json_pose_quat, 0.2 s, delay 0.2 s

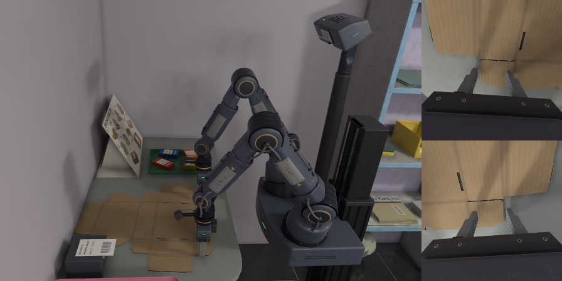R 393 -194 23, 0 7 -100, -8 -99 -7, 56. L 418 133 23, -1 -7 -100, -8 -99 7, 55. Base. Camera 552 1126 908, -12 -90 -43, -99 10 7
{"right": {"position": [0.393, -0.194, 0.023], "rotation": [0.034, -0.999, 0.039, 0.001], "gripper": 0.056}, "left": {"position": [0.418, 0.133, 0.023], "rotation": [0.036, 0.999, -0.040, -0.004], "gripper": 0.055}, "base": [0.000, 0.000, 0.000]}

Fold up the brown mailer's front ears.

{"right": {"position": [0.391, -0.193, 0.012], "rotation": [0.035, -0.999, 0.039, -0.001]}, "left": {"position": [0.416, 0.133, 0.012], "rotation": [0.036, 0.999, -0.040, -0.001]}}
